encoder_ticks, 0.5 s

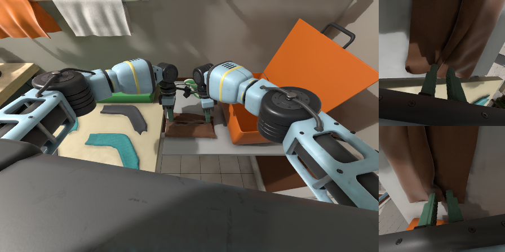R joints 107 -10 -107 34 101 -94 -58, 552 -18 812, -28 -20 -94, 93 18 -31, 17. L joints 104 24 -95 66 102 -90 -38, 526 158 811, -38 -7 -92, -91 -16 38, 18. Torso joints 416. Base. Head 9 57. Camera 178 11 1309, 53 9 -84, 16 -99 0
3261,1932,831,2438,3195,984,1389,17,3227,2317,963,2804,3208,1025,1614,18,416,0,0,2048,2154,2699

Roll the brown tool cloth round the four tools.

3343,2028,797,2669,3175,1102,1524,27,3285,2375,939,2960,3090,1125,1720,28,415,0,0,2048,2153,2699
